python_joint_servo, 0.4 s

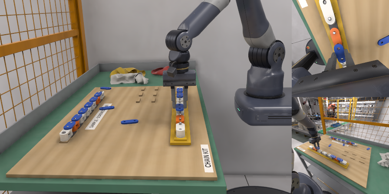R joints -36 35 92 0 53 -56, 413 257 89, 0 0 -100, 100 3 0, 27. Torso joints 505. Base. Camera 398 1256 422, 13 -95 -29, -99 -12 -5
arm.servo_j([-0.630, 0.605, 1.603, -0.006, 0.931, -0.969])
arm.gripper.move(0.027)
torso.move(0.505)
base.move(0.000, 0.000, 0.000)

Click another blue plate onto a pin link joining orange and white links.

arm.servo_j([-0.641, 0.611, 1.607, 0.005, 0.919, -0.941])
arm.gripper.move(0.000)
